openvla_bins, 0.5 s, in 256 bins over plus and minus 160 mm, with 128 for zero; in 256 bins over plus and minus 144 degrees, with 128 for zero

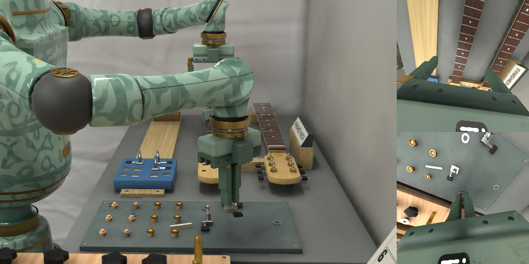R 58 118 963, 2 96 29, 80 -18 58, 8. L 42 -123 1462, 1 96 28, 100 0 -3, 110. Base. Camera 469, -1 -96 -29

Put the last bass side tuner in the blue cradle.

95 105 175 128 111 123 0 128 128 128 128 128 128 255 128 128 128
